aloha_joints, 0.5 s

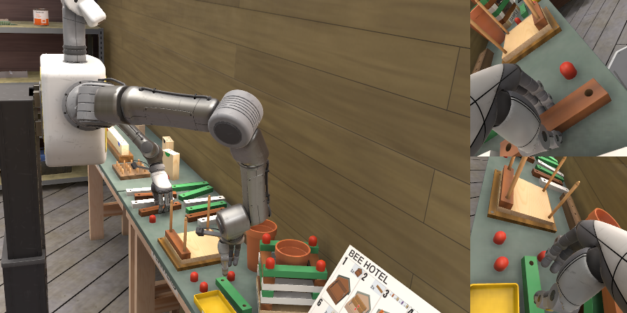R joints 84 65 -135 104 -135 -10 -151, 446 -293 114, 0 0 -100, 42 91 0, 35, tips 14 25 134, 25 76 135, 6 76 135, -11 77 131. L joints 15 72 -61 111 88 -28 -56, 387 348 17, 0 0 -100, -22 97 0, 27, tips 15 -29 134, 25 -72 135, 7 -73 135, -12 -72 131. Torso joints 893. Camera -37 -1546 926, 34 88 -33, 94 -34 7
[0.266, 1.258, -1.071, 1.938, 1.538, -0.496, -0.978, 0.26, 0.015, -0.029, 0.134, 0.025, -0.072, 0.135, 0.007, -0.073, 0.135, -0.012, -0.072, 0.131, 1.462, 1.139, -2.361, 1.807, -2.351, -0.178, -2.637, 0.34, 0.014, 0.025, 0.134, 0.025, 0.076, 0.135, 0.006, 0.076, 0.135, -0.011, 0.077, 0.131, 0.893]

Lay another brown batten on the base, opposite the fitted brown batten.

[0.419, 1.252, -1.041, 1.968, 1.653, -0.710, -1.076, 0.12, 0.018, -0.052, 0.128, 0.023, -0.058, 0.132, 0.007, -0.067, 0.133, -0.011, -0.069, 0.131, 1.463, 1.137, -2.363, 1.804, -2.351, -0.181, -2.634, 0.34, 0.014, 0.024, 0.133, 0.025, 0.076, 0.135, 0.006, 0.076, 0.135, -0.011, 0.077, 0.131, 0.893]
